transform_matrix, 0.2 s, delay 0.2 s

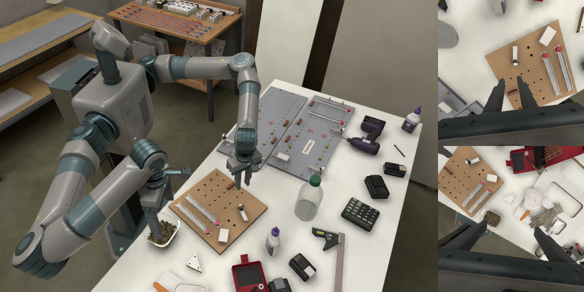R 425 -399 1165, 0 0 -100, 18 -98 0, 122. L 588 -65 961, -2 1 -100, -69 -72 0, 32. Base. Camera 750 -828 1971, -23 67 -71, 95 30 -2
right matrix: 0.984 0.177 0.000 0.425 0.177 -0.984 -0.005 -0.399 0.000 0.005 -1.000 1.165; gripper: 0.122
left matrix: 0.721 -0.693 -0.016 0.588 -0.693 -0.721 0.011 -0.065 -0.019 0.004 -1.000 0.961; gripper: 0.032
base: 0.000 0.000 0.000

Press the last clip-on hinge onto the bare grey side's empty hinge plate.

right matrix: 0.984 0.177 0.000 0.425 0.177 -0.984 -0.004 -0.399 -0.001 0.004 -1.000 1.164
left matrix: 0.639 -0.769 -0.002 0.613 -0.769 -0.639 0.003 -0.122 -0.004 -0.001 -1.000 0.897
